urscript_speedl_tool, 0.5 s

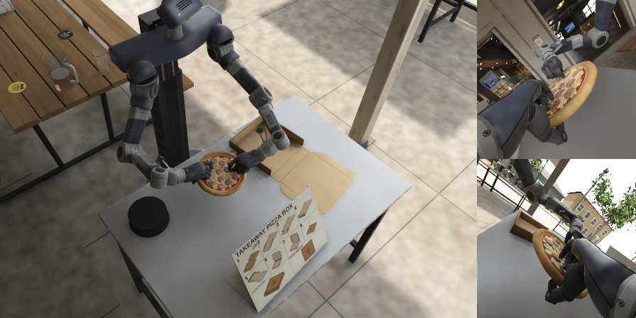R -91 1423 1025, 43 87 23, 77 -49 41, 31, tips 16 15 107, 16 79 108, 6 44 74, -10 40 66, -22 40 60. L 42 1425 1048, -43 87 -22, 77 48 41, 30, tips 16 -16 107, 16 -78 107, 6 -44 74, -10 -40 66, -21 -39 60. Base. Camera 2389, 3 79 62, 100 -4 0

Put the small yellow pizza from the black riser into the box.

speedl(in_tool([0.001, 0.000, 0.001, 0.00, 0.00, 0.00]), a=5) # right
rq_move(176) # right
set_thumb([-0.002, 0.001, -0.001]) # right
set_index([0.000, 0.000, 0.000]) # right
set_middle([0.000, 0.000, 0.000]) # right
set_ring([0.000, 0.000, 0.000]) # right
set_little([0.000, 0.000, 0.000]) # right
speedl(in_tool([0.000, 0.001, 0.000, 0.00, 0.00, 0.00]), a=5) # left
rq_move(176) # left
set_thumb([0.000, 0.000, 0.000]) # left
set_index([0.000, 0.000, 0.000]) # left
set_middle([0.000, 0.000, 0.000]) # left
set_ring([0.000, 0.000, 0.000]) # left
set_little([0.000, 0.000, 0.000]) # left
set_base([-0.001, 0.027, 0.032])
